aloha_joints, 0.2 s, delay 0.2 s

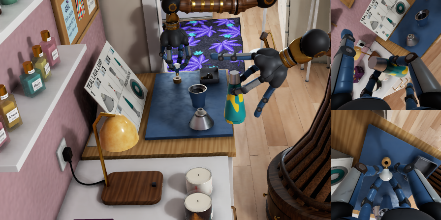R joints 8 17 -9 82 3 -98 -146, 669 -246 109, 1 0 -100, -84 54 -1, 34, tips 0 -26 178, 26 0 179, -1 27 178, -27 0 179. L joints -12 -20 39 125 53 -70 42, 552 336 287, 73 -38 -57, -46 -89 0, 37, tips 0 26 178, 123 0 175, 0 -30 178, -123 0 175. Torso joints 588. Base. Camera 887 1554 993, -7 -85 -53, -98 14 -10
[-0.218, -0.350, 0.676, 2.183, 0.933, -1.215, 0.729, 0.19, 0.000, 0.026, 0.178, 0.123, 0.000, 0.175, 0.000, -0.030, 0.178, -0.123, 0.000, 0.175, 0.133, 0.298, -0.164, 1.432, 0.046, -1.718, -2.542, 0.17, 0.000, -0.026, 0.178, 0.026, 0.000, 0.179, -0.001, 0.027, 0.178, -0.027, 0.000, 0.179, 0.588, 0.000, 0.000, 0.000]

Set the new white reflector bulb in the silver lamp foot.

[-0.217, -0.351, 0.676, 2.185, 0.934, -1.215, 0.729, 0.11, -0.001, 0.003, 0.165, 0.129, 0.000, 0.170, 0.003, 0.004, 0.157, -0.129, 0.000, 0.170, 0.055, 0.314, -0.228, 1.527, 0.066, -1.832, -2.549, 0.10, 0.000, -0.017, 0.174, 0.011, 0.000, 0.171, 0.000, 0.012, 0.171, -0.013, 0.000, 0.172, 0.588, 0.000, 0.000, 0.000]
